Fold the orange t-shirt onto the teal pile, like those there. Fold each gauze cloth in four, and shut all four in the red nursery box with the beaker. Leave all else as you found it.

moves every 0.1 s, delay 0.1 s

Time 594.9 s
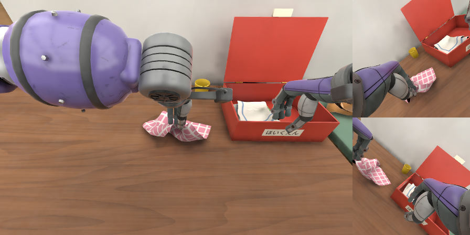C543 R564569322500600500481500598028t515526624i521568625m504568625r487569621e623524245 L502575325500600500491500400000t514462625i520450626m503451626r488453622e424522294 E500543

L494514485500502500500
L494515485500502500500e494505498
Re500497500 L494514486e493504498
L495511490500501500500e495504498
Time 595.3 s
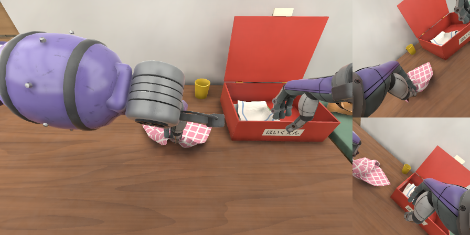C543 R564569322500600500481500598028t515526624i521568625m504568625r487569621e623523245 L500581318500600500489500401000t514462625i520450626m503451626r488453622e421524292 E500543

L496508493
L498506496
L499501499
hold
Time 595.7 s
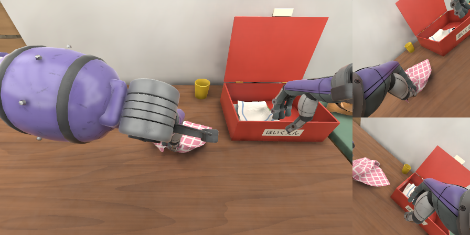C543 R564569322500600500481500598028t515526624i521568625m504568625r487569621e623523245 L498584315500600500488500401000t514462625i520450626m503451626r488453622e420526292 E500543

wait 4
R498500501 L497500500
R496500502 L492501501500501500500
R493501503 L486502502
R491501504 L482502503
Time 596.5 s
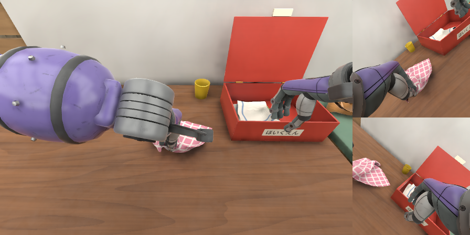C543 R563569322500600500481500598028t515526624i521568625m504568625r487569621e623523246 L496584316500600500487500401000t514462625i520450626m503451626r488453622e418526291 E500543

R490501505 L480502503
R489501506 L480503503500501500500
R489501506 L480503503
R489501505 L480503503
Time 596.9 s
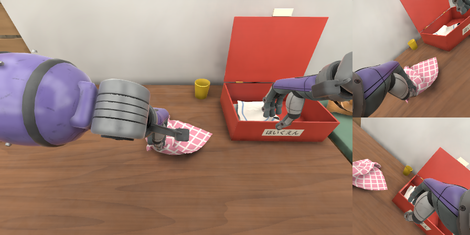C543 R559570324500600500481500598028t515526624i521568625m504568625r487569621e621521250 L488585317500600500486500401000t514462625i520450626m503451626r488453622e410527287 E500543

R490501505 L479502503e483498487
R490500505 L480502503500501500500
R490500505 L480502503
R489500505500499500500e493492511 L480502503
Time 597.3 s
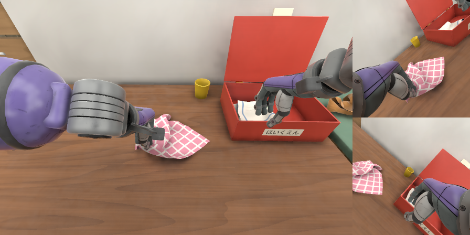C543 R554570326500600500481500598028t515526624i521568625m504568625r487569621e619520255 L479586318500600500485500401000t514462625i520450626m503451626r488453622e402527281 E500543

R489501505e493492511 L480502503500501500500
R490501505e494495510 L481502503
R492501504e496500508 L485502502
R495501503e496499506 L489502502
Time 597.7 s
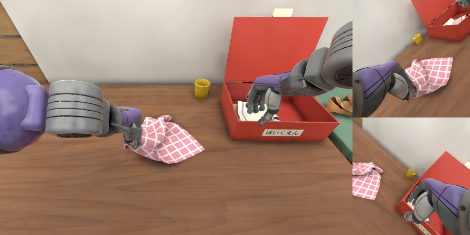C543 R550570328500600500481500598028t515526624i521568625m504568625r487569621e616518259 L471587319500600500484500401000t514462625i520450626m503451626r488453622e396528275 E500543

Re499499502
R499500500
R500500500 L500499500
hold
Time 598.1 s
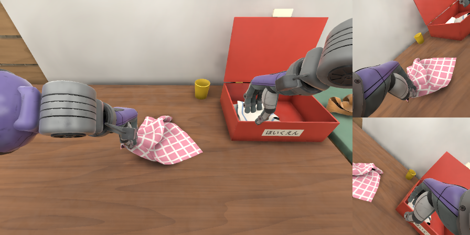C543 R549570329500600500481500598028t515526624i521568625m504568625r487569621e616518260 L469588320500600500484500401000t514462625i520450626m503451626r488453622e393528273 E500543

hold
L500500500
B496501500
B485502501
B470504501
B455505501
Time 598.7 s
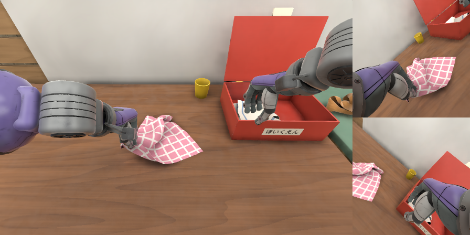C543 R549571329500600500481500598028t515526624i521568625m504568625r487569621e615517259 L469588319500600500484500401000t514462625i520450626m503451626r488453622e393528271 E500543

B445506501
B441506501
B444506501
B454505500
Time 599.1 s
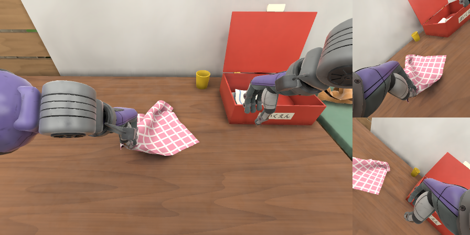C543 R549571329500600500481500598028t515526624i521568625m504568625r487569621e615518261 L469587320500600500484500401000t514462625i520450626m503451626r488453622e393528273 E500543

B467504500
B483502500
hold
hold
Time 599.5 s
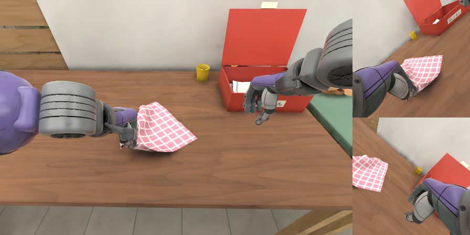C543 R549570329500600501481499598028t515525624i521568625m504568625r487569621e616518262 L469587320500600501484501401000t514462625i520450626m503451626r488453622e394528274 E500543

hold
hold
hold
hold
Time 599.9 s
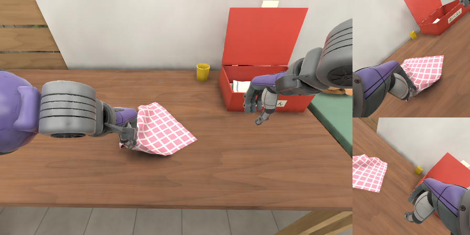C543 R549571329500600500481500598028t515525624i521568625m504568625r487569621e616518260 L469588319500600500484500401000t514462625i520450626m503451626r488453622e393528272 E500543

hold
E500503
E500513
E500523
E500525
